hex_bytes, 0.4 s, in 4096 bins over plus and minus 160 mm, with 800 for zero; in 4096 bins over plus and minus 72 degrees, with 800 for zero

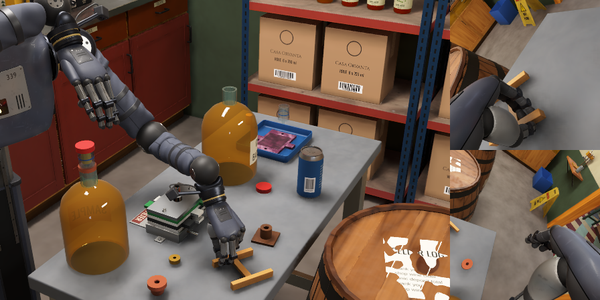R -262 528 1155, 0 100 0, 68 0 -73, 96, tips 15 -12 123, 21 106 124, 4 106 125, -13 107 122, -28 104 102. L -9 962 1231, 0 100 -1, -52 1 85, 8, tips 15 -36 124, 24 -58 125, 6 -59 125, -10 -42 57, -22 -41 52. Camera 987, 0 47 88, 100 0 0

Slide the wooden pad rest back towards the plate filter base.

8008008008008008000008008008008008008008008008008008008008008008008A78B080B7FE7F7666FFF8008008008008008008008008008008008007F87EA7EC
